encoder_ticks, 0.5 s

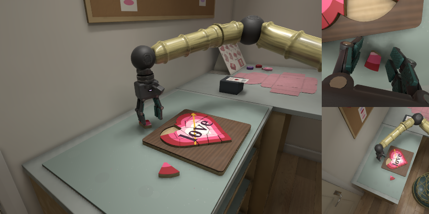R joints 109 25 71 86 109 83 -91, 814 -37 69, -4 -2 -100, 53 85 -4, 60. Torso joints 521. Camera 409 546 417, 47 -78 -40, -86 -50 -4
3287,2333,2855,3031,3288,2993,1010,60,521

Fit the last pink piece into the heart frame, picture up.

3264,2334,2859,2965,3263,2980,870,51,521
